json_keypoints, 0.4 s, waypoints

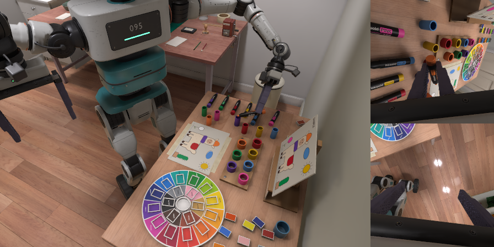R 336 -381 337, 0 0 -100, 0 -100 0, 128. L 475 351 95, 25 -62 -74, 56 -53 64, 19. Base. Camera 912 -332 759, -59 41 -70, 59 81 -2
{"right": {"points": [336.0, -380.9, 456.9, 336.1, -306.9, 336.9, 336.0, -454.9, 336.9]}, "left": {"points": [444.8, 424.9, 184.0, 486.3, 340.0, 107.4, 464.3, 361.0, 82.4]}, "base": [0.0, 0.0, 0.000]}

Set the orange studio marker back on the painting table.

{"right": {"points": [335.9, -381.0, 456.9, 336.0, -307.0, 336.9, 335.9, -455.0, 336.9]}, "left": {"points": [436.3, 479.5, 161.8, 474.6, 415.0, 67.6, 455.5, 416.8, 60.8]}, "base": [-0.3, 0.0, 0.000]}
